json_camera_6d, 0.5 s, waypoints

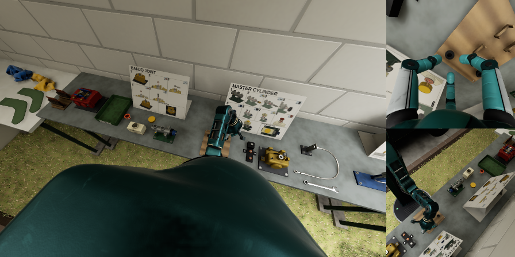R 220 39 817, 0 49 87, -100 -6 4, 42, tips 0 -29 152, 25 15 152, -25 15 153. Base. Camera 801, 0 -49 -87
{"arm": {"position": [0.220, 0.039, 0.817], "rotation": [-0.073, 0.870, -0.488, -0.997, -0.063, 0.037], "gripper": 0.042, "thumb": [0.000, -0.029, 0.152], "index": [0.025, 0.015, 0.152], "middle": [-0.025, 0.015, 0.153]}, "base": [0.000, 0.000, 0.000]}

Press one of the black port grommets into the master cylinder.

{"arm": {"position": [0.220, 0.047, 0.830], "rotation": [-0.081, 0.870, -0.487, -0.997, -0.068, 0.044], "gripper": 0.034, "thumb": [0.000, -0.026, 0.151], "index": [0.021, 0.013, 0.151], "middle": [-0.020, 0.012, 0.151]}, "base": [0.000, 0.000, 0.000]}
